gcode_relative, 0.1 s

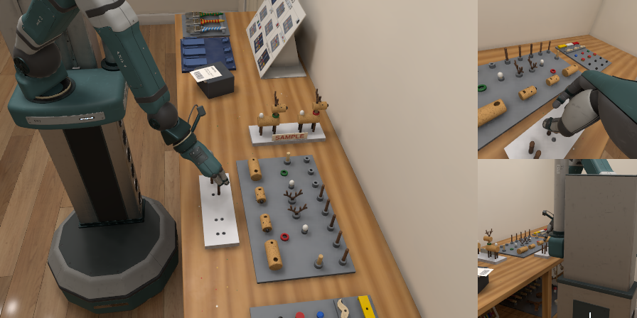R 331 465 915, -22 39 -89, 91 41 -4, 14, tips 15 26 125, 15 66 126, 7 43 72. Base. Camera 1053 400 1707, -70 11 -71, 13 99 2

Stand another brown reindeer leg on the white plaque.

G91 G1 X4.4 Y19.3 Z6.5 A0.1 B-0.3 C0.9 S9.5
M100 (index) 0.2 -2.4 -0.3
